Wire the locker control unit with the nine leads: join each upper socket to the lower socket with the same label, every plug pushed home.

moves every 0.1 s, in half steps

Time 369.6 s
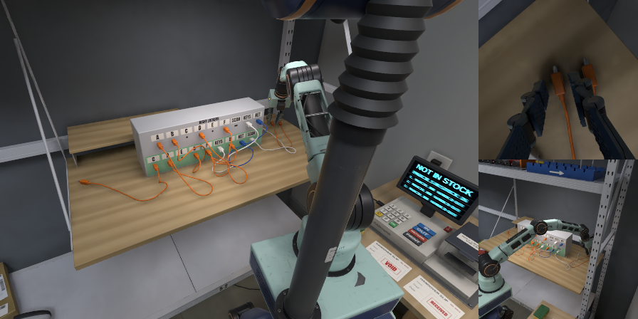C532 R548634552495591541599500511030e548551437

R500510500
hold
hold
R500508500500502500470
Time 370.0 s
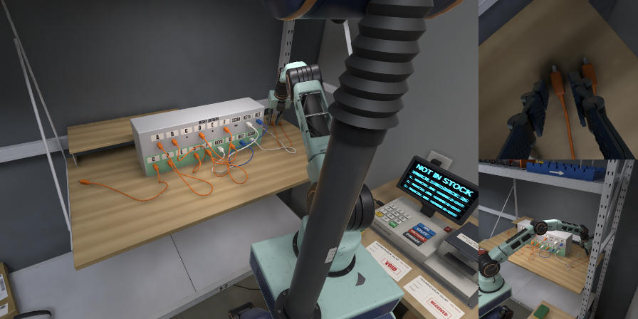C532 R548635552495591542599500511030e548551437

hold
hold
hold
hold
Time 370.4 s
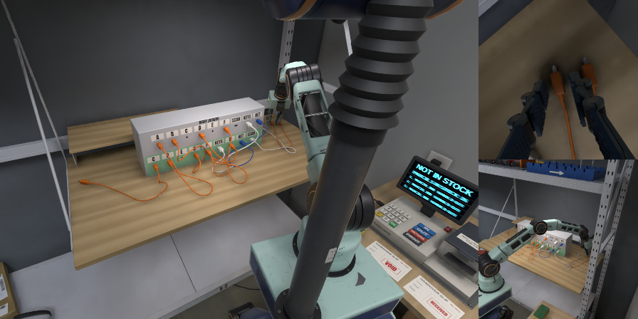C532 R548635552496591542599500510029e547551437

hold
hold
hold
hold
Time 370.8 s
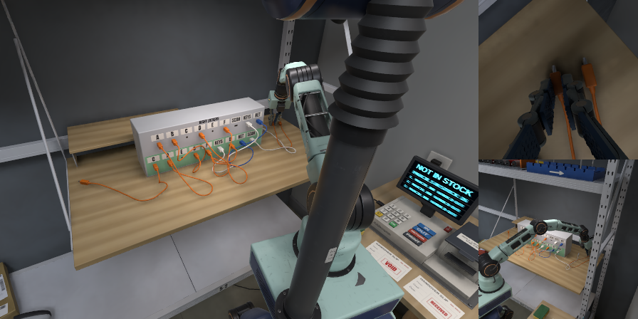C532 R549635552496591542599500510012e547551437

hold
R498500495
R499490487
R502476475
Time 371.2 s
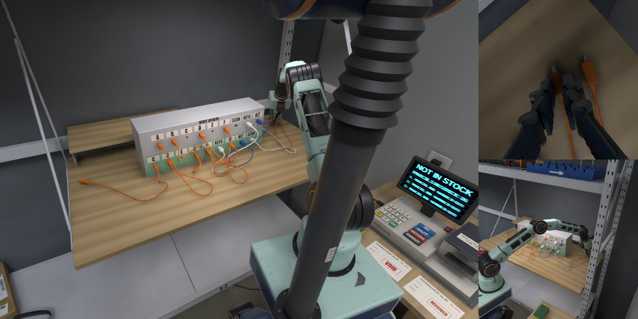C532 R548635551495591542599500510012e547549436

R505464461500498500500
R508460443500496500500e496432455
R508458428498496499500
R509456413498494499500
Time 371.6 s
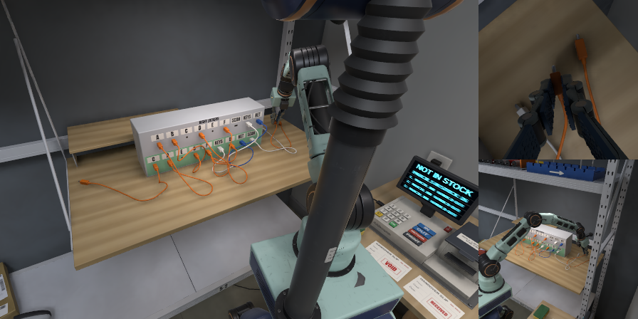C532 R550626539495590542599500513012e547535426

R509456407497490501500
R510458405497488501500
R511460403496488500500
R508462400494488500500
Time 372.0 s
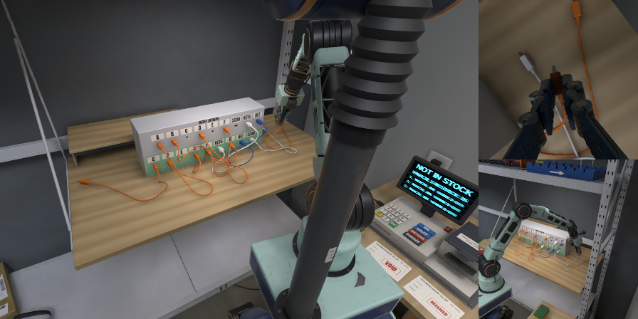C532 R551617518491590542598500520012e551518409

R505464403494488500500
R501464401492488499500
R493464400489486500500
R482468400483486500500
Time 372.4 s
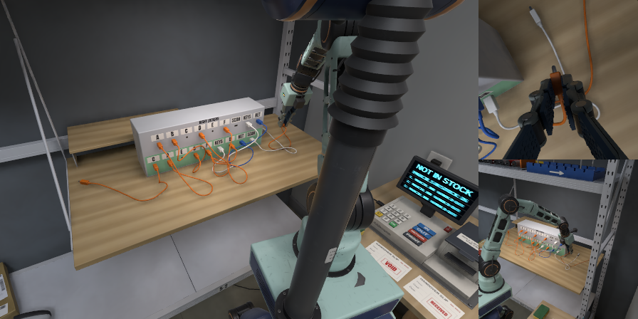C532 R551609497487592537596501529012e554508392

R472470403478486500500
R462474407472486500500
R453478414468486500500
R446484426465486501500
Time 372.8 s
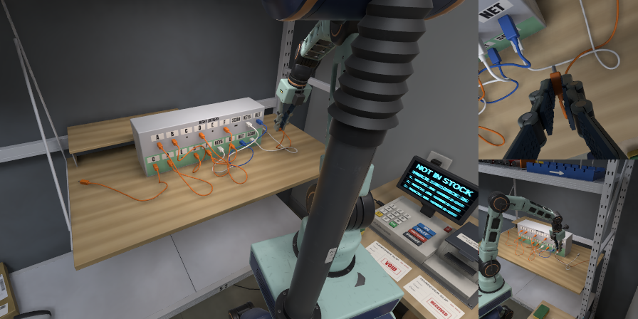C532 R544604479485596522593506537012e554505382

R442488436465488501500
R436492444465488501500
R427494447464488503500
R418498452473488504500
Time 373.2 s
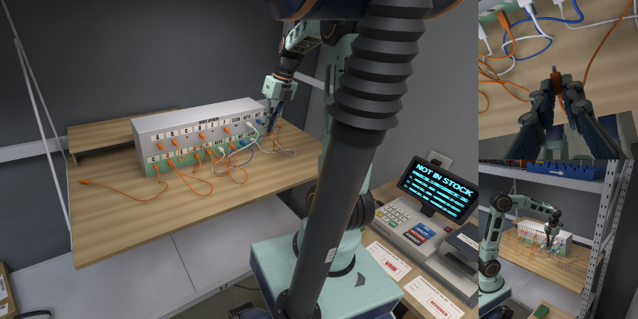C532 R529602464482598492588519543012e551506386

R409500453487488506500
R413500459507492505500
R420502468524496505500
R434502478532498506500
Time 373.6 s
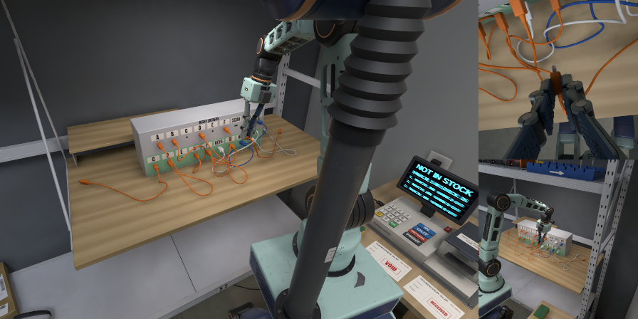C532 R510602456480598494585520549012e549505381

R447502487535500505500
R453504494535500503500
R453504498536502502500
R451504504533502503500
